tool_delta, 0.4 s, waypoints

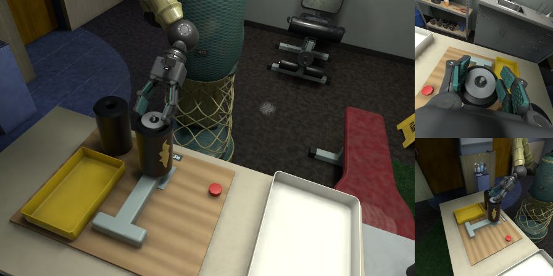R -95 499 574, -27 57 -78, -94 1 33, 64. Camera 778, 7 71 70, 100 -9 0

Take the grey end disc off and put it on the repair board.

R523500485500500500490
